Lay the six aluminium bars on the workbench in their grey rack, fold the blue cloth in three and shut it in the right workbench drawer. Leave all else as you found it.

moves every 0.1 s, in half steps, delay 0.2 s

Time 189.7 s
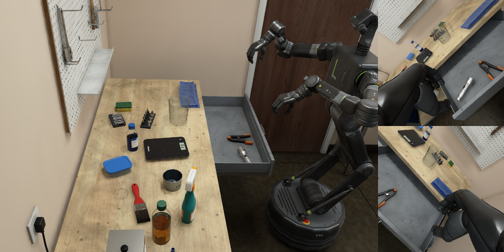C534 R610704730500600504404501473034t515522624i521571625m504571626r488572622l472574609e670705784 L631728622490600502599510488035t515478624i521428625m504428625r488428621l472426609e695679546

R502496502
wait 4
R502498498
R504498496
R504498498
hold
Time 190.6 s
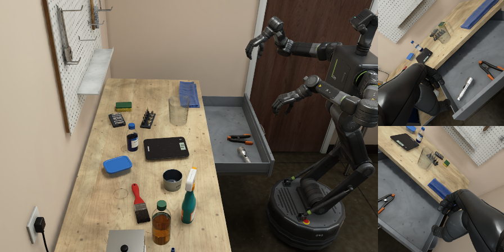C534 R609700731500600500403500478034t515522624i521571625m504571626r488572622l472574609e669702785 L630728622490600502599510488035t515478624i521428625m504428625r488428621l472426609e695679546

hold
R487526489502502498500
R470554478502502496500
R455578467502504494500
R449588466500504494500
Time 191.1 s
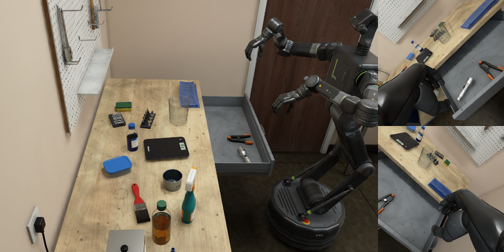C534 R606706729501600500402501478034t515522624i521571625m504571626r488572622l472574609e668704783 L631728622490600502599510488035t515478624i521428625m504428625r488428621l472426609e695679546

R447594462500504494500
R447594464502504494500
R449592464502504494500
R449592464502504494500
R449590464502504496500
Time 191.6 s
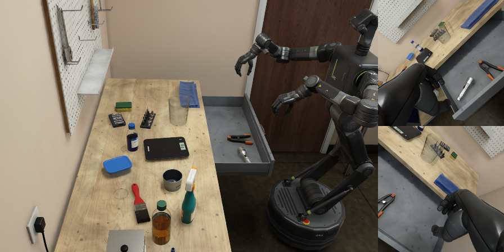C534 R593729720508600501402508482034t515522624i521571625m504571626r488572622l472574609e664713773 L631728622490600502599510487035t515478624i521428625m504428625r488428621l472426609e695679546

R447592464502504496500
R447594464500504496500
R449588466500504494500
R457576469500504496500
R466558477502504498500
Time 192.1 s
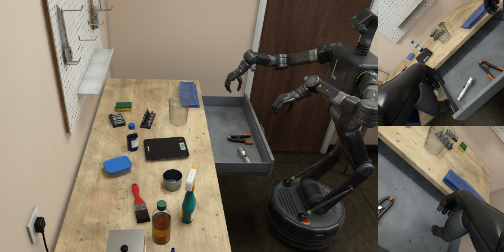C534 R580752711514599501402514485034t515522624i521571625m504571626r488572622l472574609e659720759 L630728621490600502599510488035t515478624i521428625m504428625r488428621l472426609e695679546

R481532487
hold
hold
R502498502
hold
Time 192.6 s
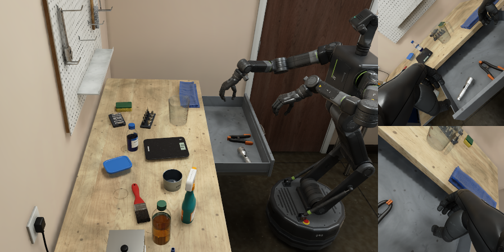C534 R575761708515599502402515487034t515522624i521571625m504571626r488572622l472574609e657721753 L631728621490600502599510488035t515478624i521428625m504428625r488428621l472426609e695679546

R502498500 B502499500
B507494500
B514487500
B521481499
B528475499
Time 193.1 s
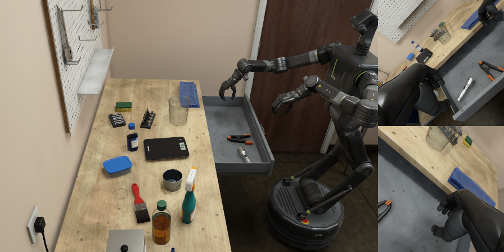C534 R573760709514599502402515487034t515522624i521571625m504571626r488572622l472574609e656721754 L629728622490599502599510488035t515478624i521428625m504428625r488428621l472426609e693679547

B534470499
B539465499
B544461499
B547459499
B549456498
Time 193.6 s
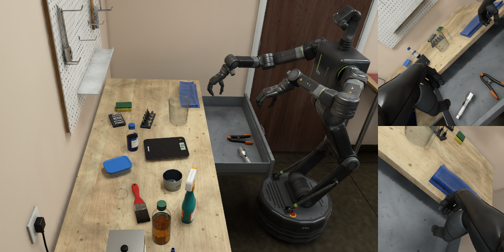C534 R554760725515599502402515487034t515522624i521571625m504571626r488572622l472574609e639721767 L609728638490599502599510487035t515478624i521428625m504428625r488428621l472426609e675679561

B550455498
B550456499
B550456499
B547458499
B545460499
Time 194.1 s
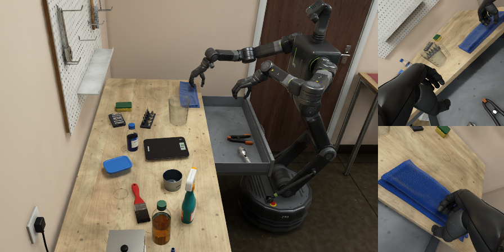C534 R525761748515599502402515488034t515522624i521571625m504571626r488572622l472574609e610721790 L580728661490600502599510487035t515478624i521428625m504428625r488428621l472426609e646679583

B540465499
B535469499
B530473499
B524479499
B517485499
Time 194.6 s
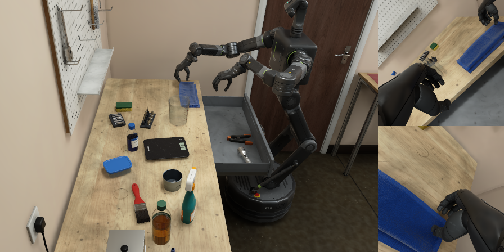C534 R500761769515599501402515488034t515522624i521571625m504571626r488572622l472574609e583721812 L554728681490600502599510486035t515478624i521428625m504428625r488428621l472426609e618679604

R504496498500500500500 B509492500
hold
hold
hold
hold
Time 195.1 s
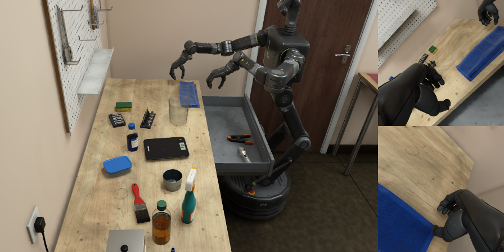C534 R495760772515599501402515488034t515522624i521571625m504571626r488572622l472574609e578721816 L550728685490600502599510486035t515478624i521428625m504428625r488428621l472426609e613679608

hold
hold
hold
hold
hold
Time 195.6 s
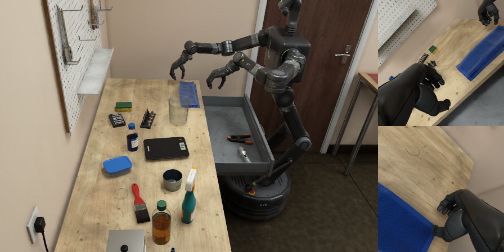C534 R495761772515599501402515488034t515522624i521571625m504571626r488572622l472574609e578721816 L549728685490600502599510486035t515478624i521428625m504428625r488428621l472426609e612679609

hold
hold
L478512520500498496500
L455526540499496494500
L435538558499494490500
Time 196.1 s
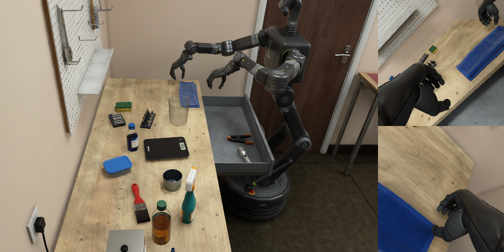C534 R495761772515599501402515488034t515522624i521571625m504571626r488572622l472574609e578721816 L549728685490600502599510486035t515478624i521428625m504428625r488428621l472426609e612679609

L426542565499494490500
L424544567499494488500
L424546567499494490500e421514586
L424544565499494490500
L425548563499494490500
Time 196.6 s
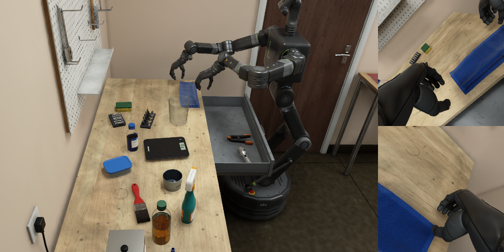C534 R495761772515599501402515488034t515522624i521571625m504571626r488572622l472574609e578721816 L532739699500600501600500491035t515478624i521428625m504428625r488428621l472426609e594682623

L436562550499494490500
L445574533499494492500
L433568512501494492500
L417552498501494492500e474528567
L419534491501494492500
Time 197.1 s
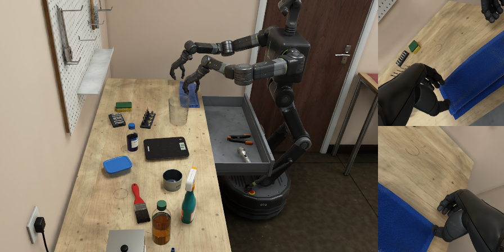C534 R495761773515599501402515488034t515522624i521571625m504571626r488572622l472574609e578721816 L515754712509600500599491496035t515478624i521428625m504428625r488428621l472426609e580689644

L435524494499496494500
L463512495
hold
hold
hold
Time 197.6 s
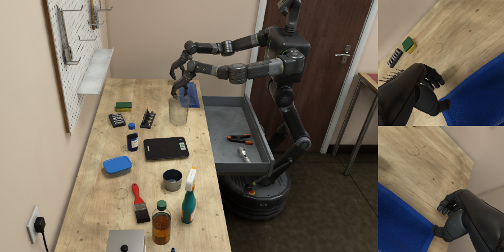C534 R495761773515599501402515488034t515522624i521571625m504571626r488572622l472574609e578721816 L500762711516599501599484499035t515478624i521428625m504428625r488428621l472426609e575694658

hold
hold
L500498498
hold
L502496498
hold
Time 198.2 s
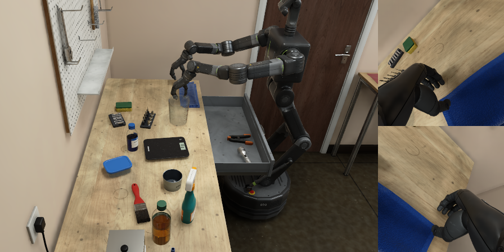C534 R495761773515599501402515488034t515522624i521571625m504571626r488572622l472574609e578721816 L500762711515599501599485499035t515478624i521428625m504428625r488428621l472426609e575694658

hold
R512516503 L509514493
R522532504500502500500 L515530489
R523536506 L517534486
R516528503 L511524491
R510522501 L508518495
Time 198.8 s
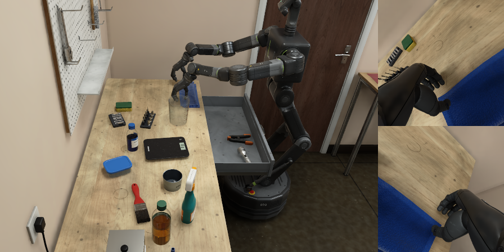C534 R497765773515599501402515489034t515522624i521571625m504571626r488572622l472574609e579723817 L501766709515599501599485499035t515478624i521428625m504428625r488428621l472426609e575696657

R508518501 L506516497
R504516502 L504514498
R504516500 L502514498
L502510500
hold
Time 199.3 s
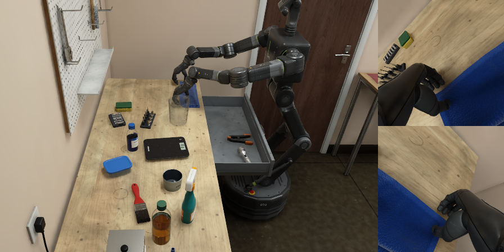C534 R499771774515599501402515489034t515522624i521571625m504571626r488572622l472574609e582726818 L502771708515599501599485499035t515478624i521428625m504428625r488428621l472426609e576699656

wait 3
Lt499500500
hold
Rt500499500
hold
L504498500
hold
hold
R502498498 L502500500
R502502498 L502502500
R504504500 L504504500
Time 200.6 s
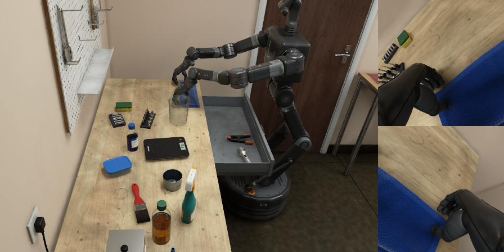C534 R499771774515599501402515489034t515522624i521571625m504571626r488572622l472574609e582727818 L502772709515599501599485499035t515478624i521428625m504428625r488428621l472426609e576700656

R504506500 L504504500t501500500
R504504500 L504506500
R504506500
hold
hold
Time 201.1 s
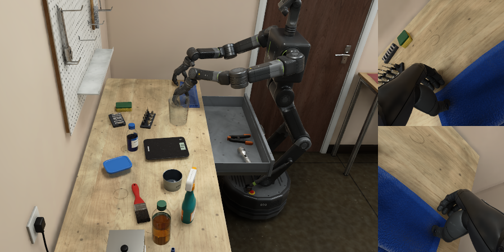C534 R499772774515599501402515489034t515522624i521571625m504571626r488572622l472574609e582727818 L502772709515599501599485499034t515478624i521428625m504428625r488428621l472426609e576700656

L504506500
R504506500 Li500500501
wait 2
Rt500505500i500496500m500495500r500495500l500494500 Lt501495500i500505500m500504500r500504500l500505500
Lt500495500i500506500
Rt500505500i500495500m500495500r500495500l500495500 Lt500495500i500506500m500504501r500504500l500505500
Rt500505500i500495500m500495500r500495500l500495500 Lt500495500i500506500m500504501r500504500l500505500
R502506500t500506500i500495500m500495500r500495500l500495500 Lt500495500i500506500m500505500r500504500l500505500
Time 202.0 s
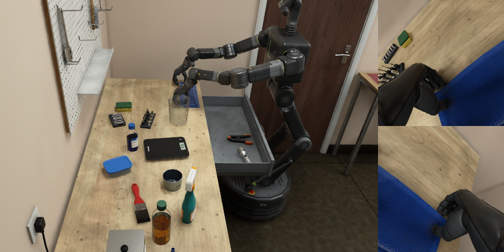C534 R499772773515599501402515489029t515524625i521568625m504567625r488568622l472569609e582727818 L502772709514599501599486499029t515476625i521433626m504432625r488432621l472430609e576700656

Rt500506500i500495500m500495500r500495500l500495500 Lt500494500i500507500m500506500r500504500l500505500
Rt500502500i500495500m500494500r500495500l500495500 Lt500493500i500507500m500506500r500504500l500505500
Ri500495500m500495500r500495500l500495500 Lt501498500i500507500m500506500r500504500l500505500
Ri500495500m500494500r500495500l500495500 Lt501498499i500507499m500506499r500504500l500505500
Ri500495500m500494500r500495500l500495500 Li500507499m500506499r500504500l500505500
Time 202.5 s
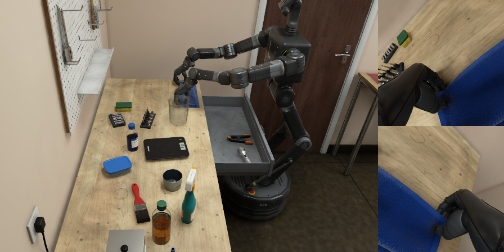C534 R499773773515599501402515489019t514525625i521560625m504558626r488559622l472560609e582727818 L503772709515599501599485499016t514473625i521443626m504440626r488438621l472439609e576700657

Ri500495500m500494500r500495500l500495500 L502506498i500507499m500505500r500504500l501505500
Ri500495500m500494499r500495500l500495500 Lm500505500r500504500l501505500
Ri500494500m500494499r500495500l500495500 Li500504499m500505500r500504500l500505500
Ri500494499r500495500l500495500 Li500503499m500505500r500504500l500505500
Rt501503499i500494498r500495500 Lt500496500i500501500m500503500r500505500l500505500
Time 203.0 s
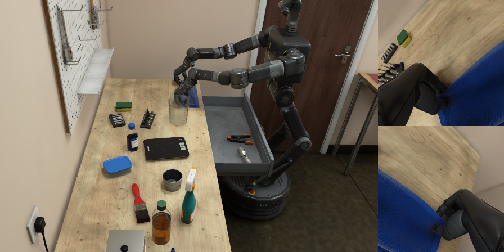C534 R499773773515599501402515489013t514524625i521554626m504551626r488552622l472553609e582727818 L502772709515599501599485499010t515474625i521451625m504448625r488444621l473446609e576700657

Rt502518496i499494497m500497498 Lt501485497i499506498m500502499r500507500
Rt503528492i499490496m500494497 Lt502474493i498512495m501505497
Rt504536488i499487494m500493496 Lt504466488i498515493m501508496
Rt503531488 Lm501508496
Rt504531488i500486493m501493496 Lt504469488
